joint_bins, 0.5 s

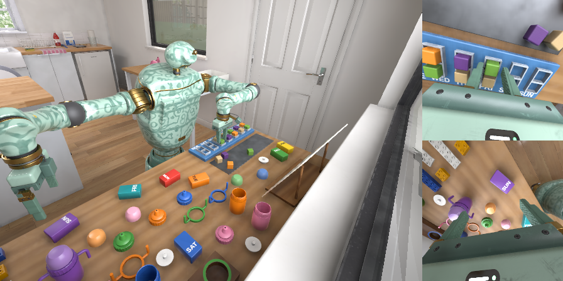R joints 147 79 -113 50 -148 138 -145, 417 -709 983, 1 0 -100, -87 49 0, 110. L joints 106 22 -88 115 127 -113 129, 434 41 855, 0 1 -100, -3 -100 -1, 39. Torso joints 180. Base. Camera 991 -730 1411, -54 66 -51, 76 65 4

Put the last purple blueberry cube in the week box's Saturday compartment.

130 128 127 129 126 130 127 255 120 85 141 48 127 110 68 79 127 128 128 128
